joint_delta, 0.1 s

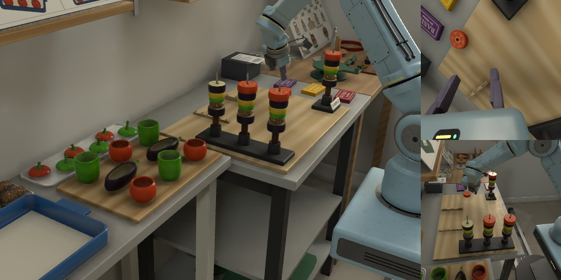R joints 16 36 -13 96 -35 52 -80, 528 -304 127, -8 -39 -92, -81 56 -17, 59. Torso joints 465. Camera -20 1098 636, 45 -78 -45, -86 -51 2

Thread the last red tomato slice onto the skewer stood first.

R518513500505446437431500
